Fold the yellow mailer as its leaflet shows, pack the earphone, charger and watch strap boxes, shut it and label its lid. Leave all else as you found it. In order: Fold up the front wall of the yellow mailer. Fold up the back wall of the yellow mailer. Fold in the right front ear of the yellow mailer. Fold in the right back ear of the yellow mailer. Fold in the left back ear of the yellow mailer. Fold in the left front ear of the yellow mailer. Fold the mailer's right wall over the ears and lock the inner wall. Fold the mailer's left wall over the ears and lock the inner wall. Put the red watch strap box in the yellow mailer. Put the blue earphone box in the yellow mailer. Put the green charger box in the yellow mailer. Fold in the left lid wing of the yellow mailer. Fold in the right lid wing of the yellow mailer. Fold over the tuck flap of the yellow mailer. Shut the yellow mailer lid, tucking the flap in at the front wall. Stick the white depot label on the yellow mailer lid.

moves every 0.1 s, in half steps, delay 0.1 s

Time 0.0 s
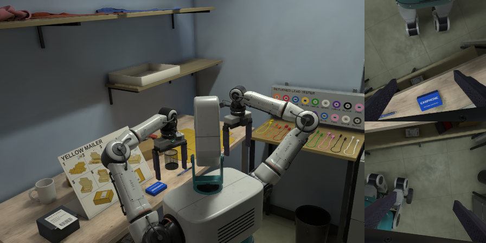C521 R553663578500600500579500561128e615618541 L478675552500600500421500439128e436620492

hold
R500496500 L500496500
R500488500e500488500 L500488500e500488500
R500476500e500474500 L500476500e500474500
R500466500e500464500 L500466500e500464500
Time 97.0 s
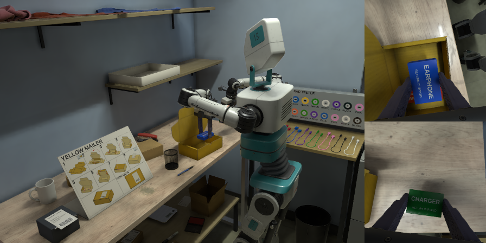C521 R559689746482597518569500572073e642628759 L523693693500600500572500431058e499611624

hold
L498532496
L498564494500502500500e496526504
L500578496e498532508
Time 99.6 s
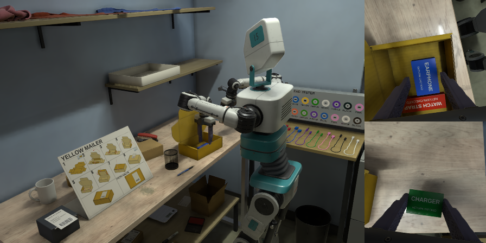C521 R559689746482597518569500572073e642628759 L522698692500600500572500431068e498611622

R508500512 L439462445520474494500
R492500490 L423488429524468494500
R459498447e436494511 L427492427522470494500e462500365
R439500421e400492512 L431492429514478494500e478502382
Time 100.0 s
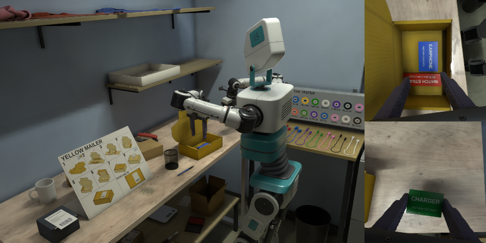C521 R558689744481597518569500572073e637628760 L509689680502599516584507447068e488609595

R439502421e394494504 L429490427504486496500e490504404
R441502427 L425486435500496494500e497508422
R439500433 L415482455504506494500
R435502435 L407482463506514494500
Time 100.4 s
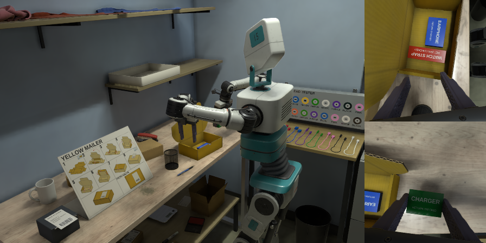C521 R546689729482597518569499572073e619627760 L495687667504598521589506454068e486610579

R433506437 L405482462504516494500
R431506439 L406480480510512490500
R429506441 L406478511526502484500
R423510443 L415478549542488475500
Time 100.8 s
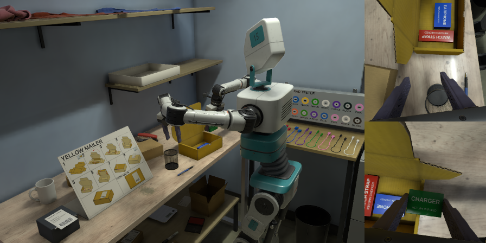C521 R529690713482597518569499572073e592628752 L472681661515595528584503446068e486617570

R411514445 L425478579555474467500
R431512461 L454488595552474469500
R478504486 L500510598532484481500e495538534
R508498504 L527516580514492494500e496516530
